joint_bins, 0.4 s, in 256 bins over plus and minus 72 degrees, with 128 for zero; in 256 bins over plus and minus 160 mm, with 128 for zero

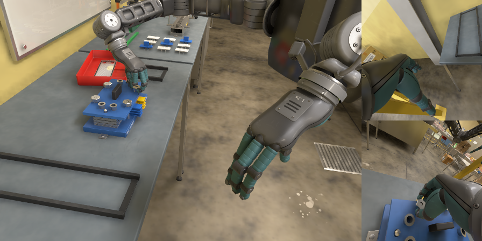R joints 81 73 -87 93 125 -87 -95, 447 -367 86, -1 1 -100, -38 92 1, 22, tips 15 28 124, 24 65 125, 6 65 125, -10 40 64. L joints 58 56 -39 126 57 -98 51, 496 235 229, 0 0 -100, -100 0 0, 96, tips 15 12 123, 21 -106 124, 4 -106 125, -12 -107 122. Torso joints 263. Base. Camera 792 433 533, -46 -69 -56, -85 53 5

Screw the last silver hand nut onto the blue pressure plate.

123 151 131 153 118 175 191 17 128 128 128 128 128 128 128 128 127 128 128 126 128 128 128 128 128 128 128 255 128 128 128 128 128 128 128 128 128 128 128 128 128 128 128 128
